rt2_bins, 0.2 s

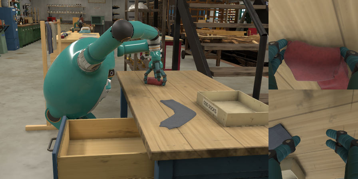R 448 -155 929, 16 4 -99, -11 99 3, 51, tips 0 -35 145, 12 33 146, -12 33 146. L 422 93 840, 0 0 -100, -98 21 0, 102, tips 0 61 146, 12 -58 147, -12 -58 147. Base. Camera 484 -1645 1240, -11 96 -25, 99 12 2

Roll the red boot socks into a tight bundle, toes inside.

0 128 128 128 128 128 128 152 128 128 128 128 128 128 128 128 128 127 128 128 128 128 128 80 128 125 128 128 134 128 128 134 128 128 128 128
